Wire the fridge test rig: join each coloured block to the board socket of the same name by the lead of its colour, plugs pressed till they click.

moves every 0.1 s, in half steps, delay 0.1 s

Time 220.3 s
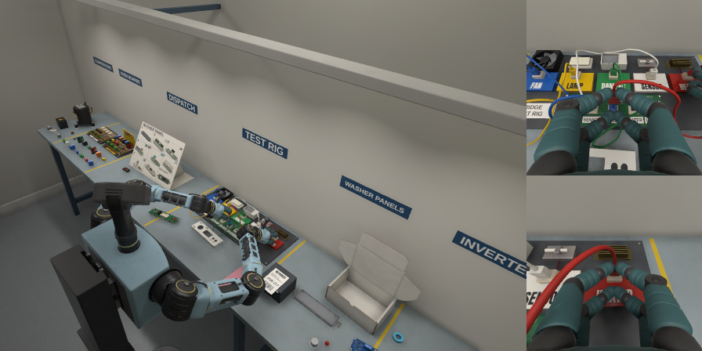C534 R526790543557560556572496430000t519493631i519509632m481505630r481495630e500750437 L469771562550567555574500432001t519508630i519491629m481495631r481505631e367734549

R503520501
Re498496505
hold
hold
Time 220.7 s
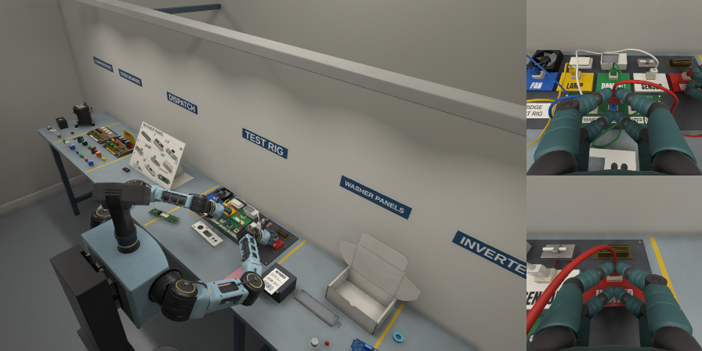C534 R526791543557560556572496430000t519493631i519509632m481505630r481495630e500750437 L469771562550567555574500432001t519508630i519491629m481495631r481505631e367734549

hold
hold
R500506500498500501500t499525485i500462472m500468476r500533476
R499500498500500500500t499514492i500475484m500480487r500520487
R498498496t499496498i500498495m500503498r500497498e498508496
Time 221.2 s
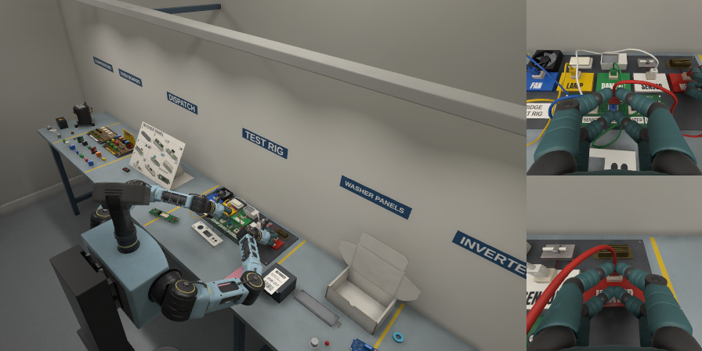C534 R526791543557560556572496430000t519493631i519509632m481505630r481495630e500750437 L469771562550567555574500432001t519508630i519491629m481495631r481505631e367734549

R496496495t499486500i500512499m500516501r500484501e497510495 L502500499
R486482485t499484500i500514499m500516501r500484501e500512487 L510508493504496498500e514520493
R477462471500498500500t500484502i500516501 L521518488508492494500e529542486
R478430460501494502500t500495501i500509501 L540534476511486486500e548570474
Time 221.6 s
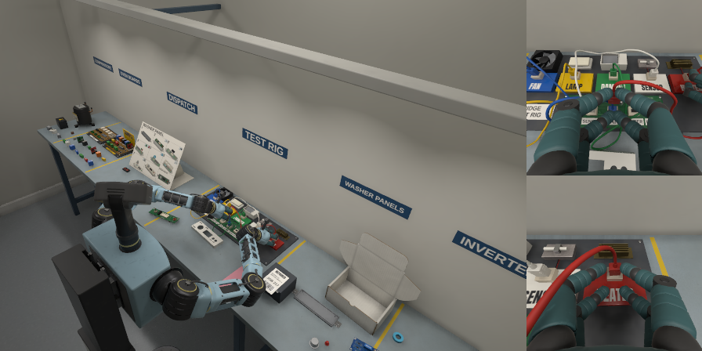C534 R525791543557560556572496430022t518480631i519518631m481517631r481483631e500751436 L470772562550566556574500433001t519508630i519491629m481495631r481505631e367734549

R485404452501488502500i500502500 L553546467512482479500e557590461
R505384455502484504500t500503500 L557556461507486479500t500489495i500517491m500521488r500479488e552598452
R524372464502478504500i500498500 L549560458505496482500t500486493i500521489m500524485r500475485e537596448
R536372473502476504500 L530554465503508496500t500484492i500524486m500528482r500472482e517576458
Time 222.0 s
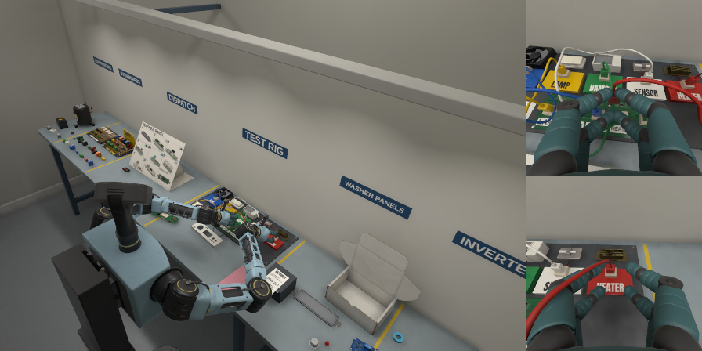C534 R524777536553560559576497435029t518478631i519523631m481521631r481479631e505749429 L478779558551559562579497439001t519508630i519491629m481495630r481505631e375746544

R540376478502476504500 L511544477502516508500t500482490i500527483m500531479r500469478e501552470
R533396482502480504500 L498530487501520515500i500526484m500529480r500471480e494532483
R523422484502486504500 L494518496501516515500t500488495i500518491m500521488r500479488e491518491
R513454489 Lt500491496i500513494m500517491r500483491
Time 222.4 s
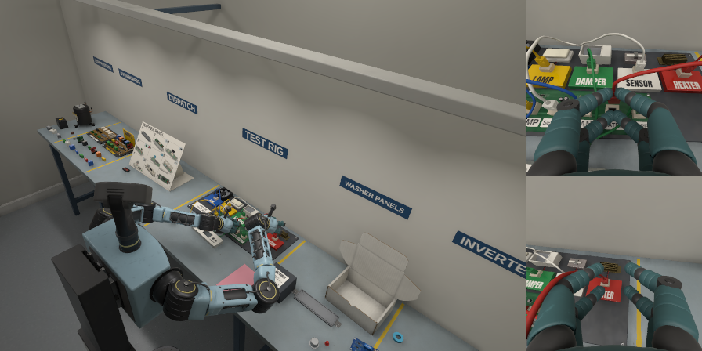C534 R529760533545561565583499444027t518479631i519522631m481521631r481479631e511741422 L480786555553560559574499433001t519508630i519491629m481495630r481505631e376755539

L496504500500506504500
R501490497500498500500 L497502499
hold
hold
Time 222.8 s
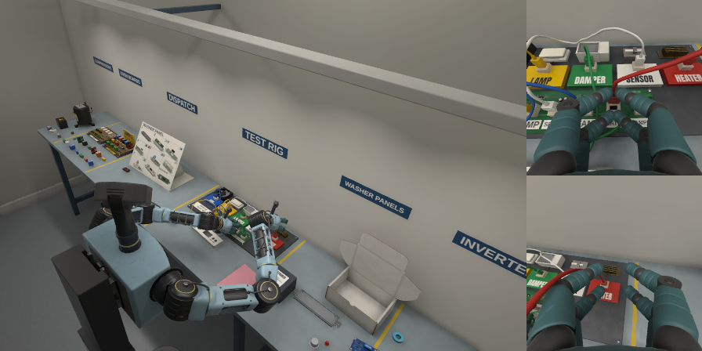C534 R531756532542561567584500446027t518479631i519522631m481521631r481479631e512739421 L480787555554562557572502431001t519508630i519491629m481495631r481505631e375757538

hold
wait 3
L496502497
L494506496501498497500e497514490
L493510495501496497500e497522486
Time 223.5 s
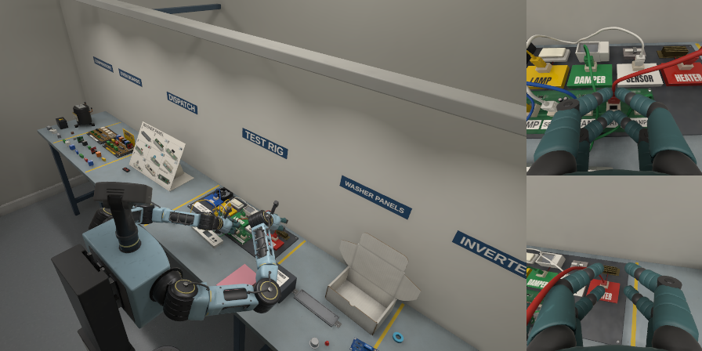C534 R531755532542561567584500446027t518479631i519522631m481521631r481479631e512738421 L480787555554562557572502431001t519508630i519491629m481495631r481505631e375757538

L493512495e498526483
L494514496e498524483
L496512497e499522485
L497512499e501522484
